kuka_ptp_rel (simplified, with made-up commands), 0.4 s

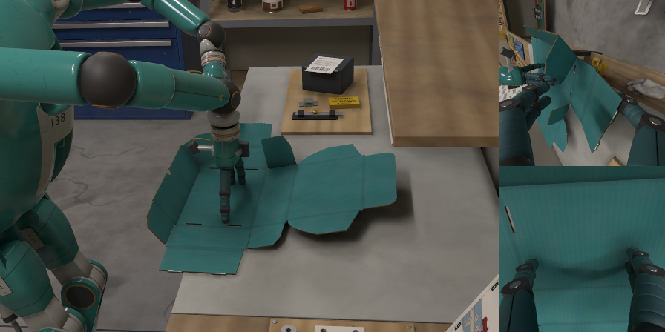R joints 100 36 -101 80 98 -63 -25, 510 -64 816, 1 1 -100, 3 100 1, 126, tips 0 -75 145, 12 74 147, -12 74 147. L joints 55 78 -59 107 122 -41 -63, 445 189 874, 13 -72 -68, -12 67 -73, 95, tips 0 57 146, 12 -55 147, -12 -55 147. Torso joints 465. Base. Camera 742 -1320 1602, -13 86 -49, 99 12 -6

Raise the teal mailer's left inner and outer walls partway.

R: GRIP(117.2)
R: SET_thumb({thumb_x 0.0, thumb_y -1.0, thumb_z 0.0})
R: SET_middle({middle_x 0.0, middle_y 0.3, middle_z -1.1})
L: PTP_REL {A1 -0.05, A2 -1.14, A3 5.91, A4 -2.17, A5 10.04, A6 -4.87, A7 -6.71}
L: GRIP(94.4)
L: SET_thumb({thumb_x 0.0, thumb_y -0.9, thumb_z 0.0})
